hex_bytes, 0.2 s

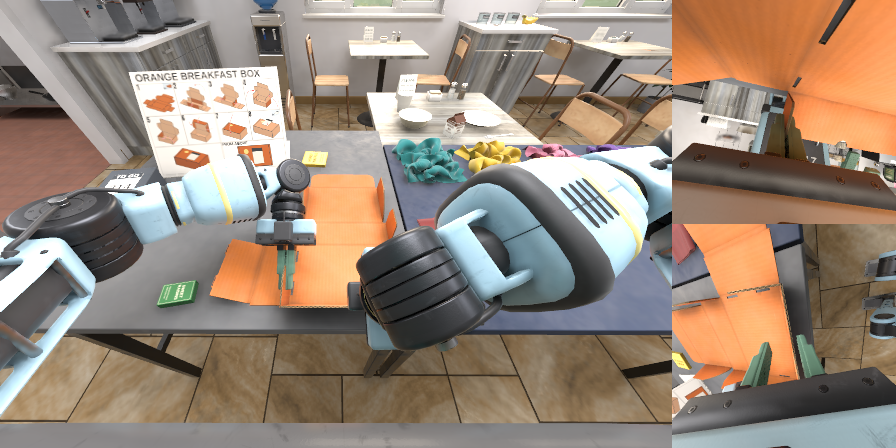R 59 355 154, 0 94 35, 3 35 -94, 36. L -97 398 206, 0 53 -85, 100 -1 0, 2. Base. Head 0 48. Camera 454, 0 74 67, 100 0 0

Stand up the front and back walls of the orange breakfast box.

7FA8428F987B7F5815AC0800800800800800800FF8800800800800800
